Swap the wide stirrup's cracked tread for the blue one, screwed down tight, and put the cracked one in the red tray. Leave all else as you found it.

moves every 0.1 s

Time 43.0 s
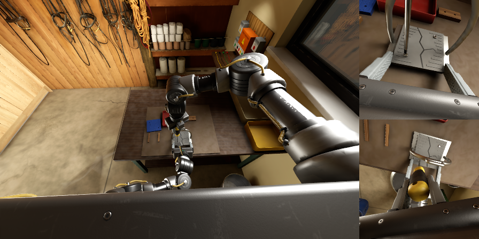C555 R499654340500600500591500541032e554560336 L506697339495557582600500506101e455640257 E498555

R499500500500558500500e500503499
R499500501500558500500e497499500
R499500501500558500500
R499499502500558500500e499499500
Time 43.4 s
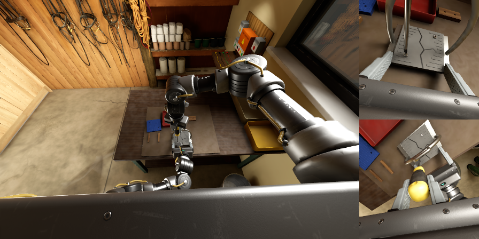C555 R498654340500600500590500457032e554561336 L506697339495557582600500506101e455640257 E498555

R500500501500559500500e498498500
R500499501500558500500e499497500
R501500501499558500500e500501500
R501500501500558500500e500500500
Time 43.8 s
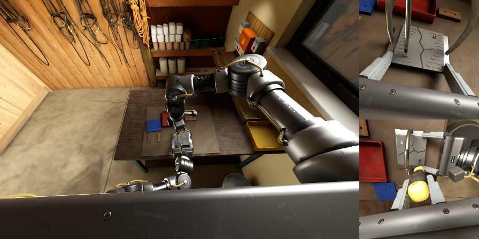C555 R499654341500600500525500403032e553561336 L506697339495557582600500506101e455640257 E498555

R501500501500558500500e501500500
R501499501500558500500e501499500
R501500500500554500500
R501504500500534500500
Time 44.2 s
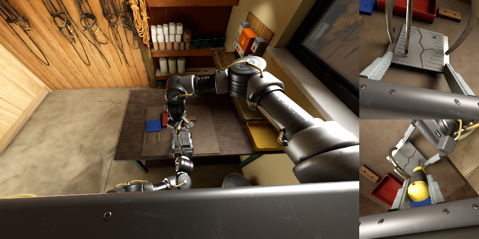C555 R499655341500600500447500415032e554562336 L506697339495557582600500506101e455640257 E498555

R501508500500508500500
R500506500500478500500e498496500
R500503500500454500500e494487501
R500503500500443500500
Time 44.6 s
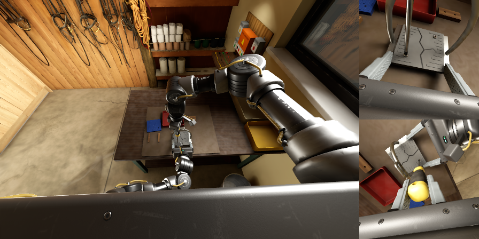C555 R499656341500600499485499401032e553561336 L506697339495557582600500506101e455640258 E498555

R500503499501440500500
R500503499501441500500
R500503499501441500500
R500503499501440500500
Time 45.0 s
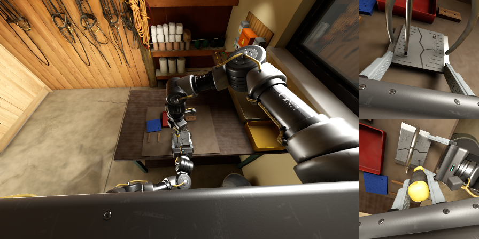C555 R499656341500600499566500425032e551555336 L506697339495557582600500506101e455640257 E498555

R500503499501440500500
R500503500501440500500
R500503500501441500500e489485498
R501503500501441500500
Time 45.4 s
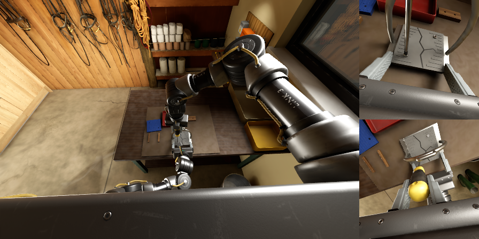C555 R499655340500600499600500503032e547548336 L506697339495557582600500506101e455640257 E498555

R501503499501441500500e495495499
R501503500501441500500e502504501
R501503500500440501500
R501503501500440501500e501499501
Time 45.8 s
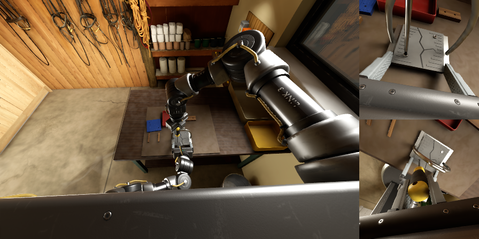C555 R499655340500600499563500578032e546546335 L506697339495557582600500506101e454640257 E498555

R501503500501440501500e503505500
R501503500501440501500
R501503501500441501500e501501500
R500503501500441500500e500504500
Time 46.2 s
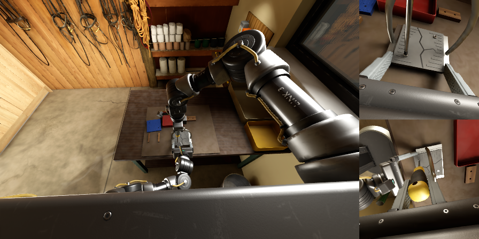C555 R499655340500600500481500598032e546546335 L506697339495557582600500506101e455640257 E498555

R500503501500440500500e502505501
R501503501500440501500e502503500
R501503501500445501500e501501500
R500503501500465500500
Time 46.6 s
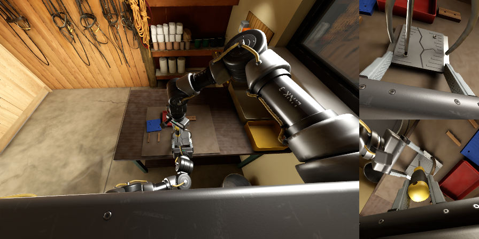C555 R500655341500600500416500554032e547546335 L506697339495557582600500506101e454640257 E498555

R500503501500486500500
hold
hold
R501499500
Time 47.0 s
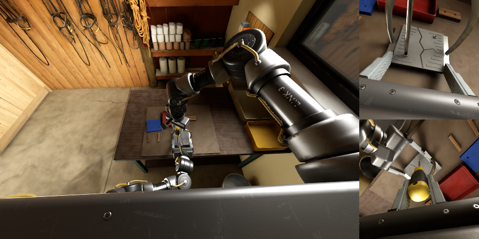C555 R500655341500600500413500549032e546545335 L506697339495557582600500506101e455640257 E498555

R501496500500503500500
R500495500500524500500
R500497498500546500500
R500500498500556500500
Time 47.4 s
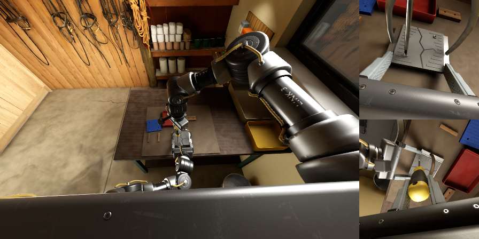C555 R500654340500600500444500583032e549547336 L506697339495557582600500506101e455640257 E498555

R500500499500557500500
R500500499500558500500
R499500498500558500500
R499500499500558500500
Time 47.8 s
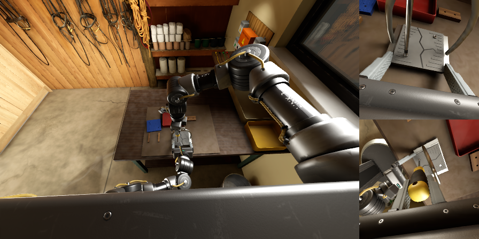C555 R500654340500600500527500596032e552554336 L506697339495557582600500506101e455640257 E498555

R499500499500558500500
R499500499500559500500
R498500500500558500500e501510499
R498500501500557500500e500503499
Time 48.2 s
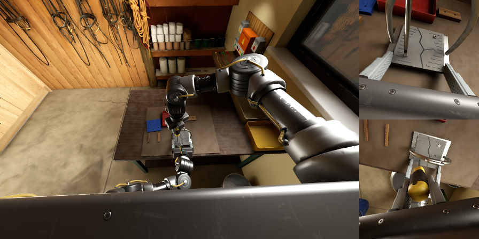C555 R499654340500600500591500541032e554561336 L506697339495557582600500506101e455640257 E498555

R499500501500557500500e497498500
R499500501500558500500e498499500
R499499501500558500500e497499500
R499499501500559500500e498500500
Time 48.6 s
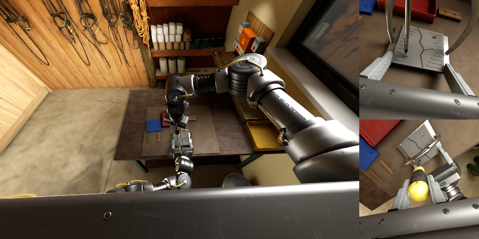C555 R498654340500600500590500457032e553560336 L506697339495557582600500506101e455640257 E498555

R500500501500558500500e498498500
R500500501500559500500
R500499501500558500500e499499500
R501501501500558500500e500498500
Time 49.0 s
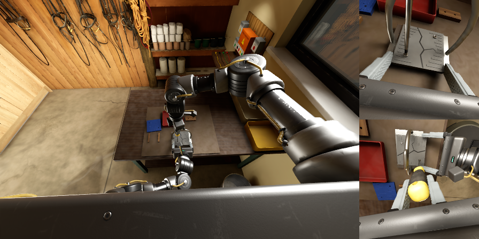C555 R498654341500600501525500403032e553560336 L506697339495557582600500506101e455640257 E498555

R501499502500558500500e501497500
R501500501499558501500e504502500
R502501501500555500500e502500500
R502504500500534500500
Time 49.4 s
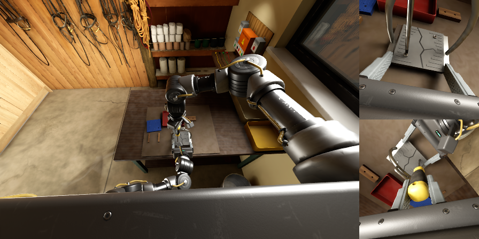C555 R499655341500600500447500415032e553561336 L506697339495557582600500506101e455640257 E498555

R500506500500508500500
R499506499500478500500e495497500
R499506499500454500500
R500506499499443500500
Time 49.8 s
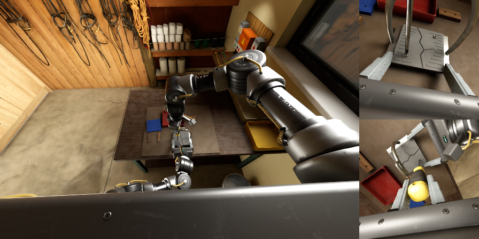C555 R498655342501600500485501401032e552558336 L506697339495557582600500506101e455640258 E498555

R500506499499440500500
R501506498500440500500
R501506498500440500500
R501506498500440500500
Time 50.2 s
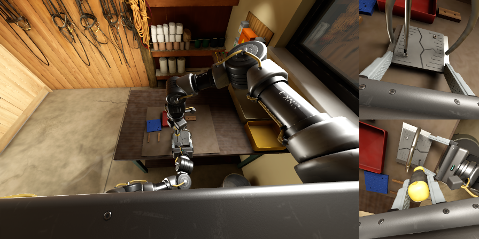C555 R498654341499600500566501425032e550553336 L506697339495557582600500506101e455640258 E498555

R501506499500441499500e488487498
R501506499500440499500e487486498
R502506499500440499500e492493499
R502506499501440500500e496498499
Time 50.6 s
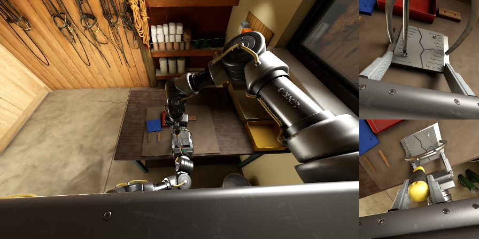C555 R498655340500600500600500502032e546547336 L506697339495557582600500506101e455640258 E498555

R503506500501440500500e499503499
R502506500501441500500e500504500
R502506501501441500500e500504500
R502506501501440500500e501505500
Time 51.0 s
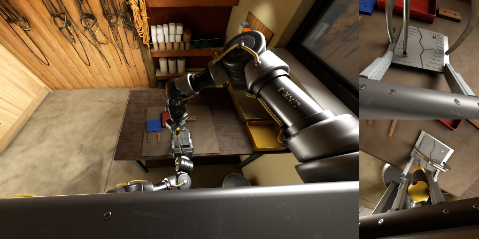C555 R499655340500600499562501578032e546547335 L506697339495557582600500506101e455640258 E498555

R502506501501440500500e500504500
R502506502501441500500e499502500
R501506502501441501500e501505500
R501506502501440501500e499504499
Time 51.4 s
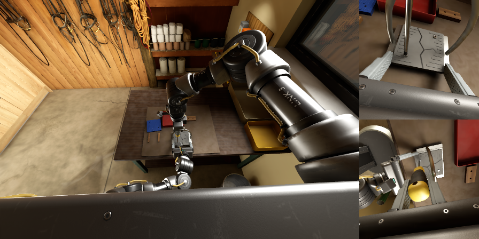C555 R500655340500600499481501598032e547546336 L506697339495557582600500506101e455640258 E498555

R501506502501440501500e501505500
R500506502501440501500e500503500
R500506503500445501500
R500506502500465501500
